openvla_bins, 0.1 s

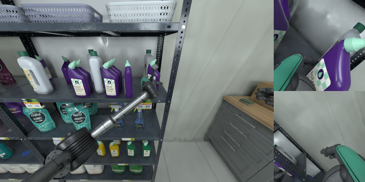R 400 25 275, -78 -4 62, 59 -38 71, 96, tips 16 -18 120, 21 110 122, 4 111 123, -12 112 119, -28 109 99. L 106 -67 613, 62 -10 78, 76 30 -57, 96, tips 15 17 120, 21 -109 123, 4 -112 123, -13 -112 119, -28 -109 99. Base. Camera 299, 0 -89 -46

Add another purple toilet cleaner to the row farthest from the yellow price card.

128 128 128 128 128 128 255 128 128 128 128 128 128 128 128 128 128 128 128 128 128 128 128 128 128 128 128 128 254 128 125 130 128 133 130 128 132 129 128 131 130 128 132 130 128 128 128
